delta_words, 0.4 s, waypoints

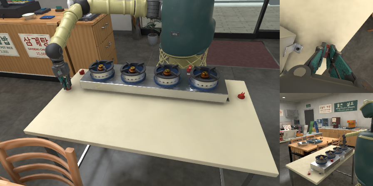R -495 635 910, 0 100 0, -100 0 -4, 12. Base. Camera 665, -4 62 78, 100 6 0

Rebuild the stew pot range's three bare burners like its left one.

R right 3 up 40 away 1 tipaway 0 close 12 B500500500
